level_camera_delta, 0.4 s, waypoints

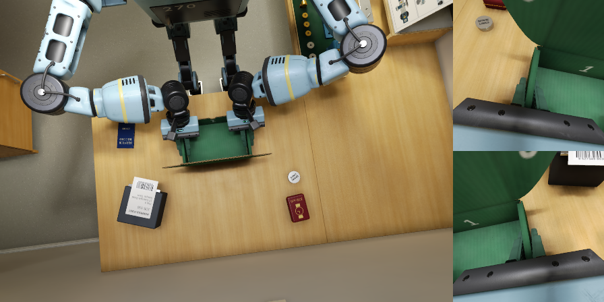R -142 922 121, 3 77 -64, -99 -6 -12, 13. L 67 924 152, 13 78 -61, -99 6 -13, 12. Base. Camera 1827, 0 99 13, 100 0 0

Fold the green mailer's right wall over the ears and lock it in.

R498521497499501502499 L501512497497500499499 B500500500
